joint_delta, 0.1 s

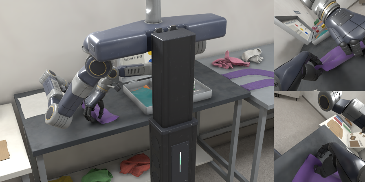R joints -1 48 -81 84 61 -58 -23, 312 181 24, -1 0 -100, -15 99 0, 32, tips 15 25 124, 24 72 125, 7 71 125, -10 41 66, -22 39 59. L joints 60 41 -66 79 84 -84 -76, 467 199 41, 4 -20 -98, -17 96 -21, 0, tips 15 -45 122, 23 -57 125, 6 -58 123, -11 -43 56, -22 -42 51. Torso joints 635. Base. Camera -1145 629 924, 81 -38 -45, -44 -90 -3

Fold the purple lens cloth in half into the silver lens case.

R498497499495498505497499t500498501i500499501m500500500r500500500l500500500 L500500500500500500500501t502490496i499508497m500503499r500500500l501500500 B500500500
